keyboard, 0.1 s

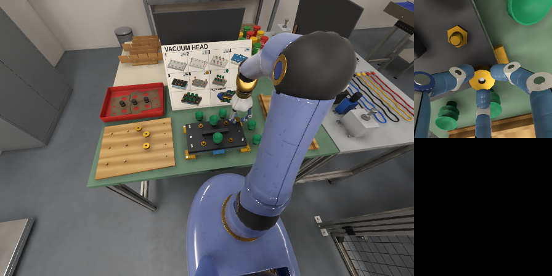R 142 569 471, 1 100 0, 71 -1 70, 23, tips 0 -20 146, 17 9 146, -17 10 146. Base. Head -9 57. Camera 636, 0 84 54, 100 0 0

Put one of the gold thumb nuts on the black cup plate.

> a1 e13 x15
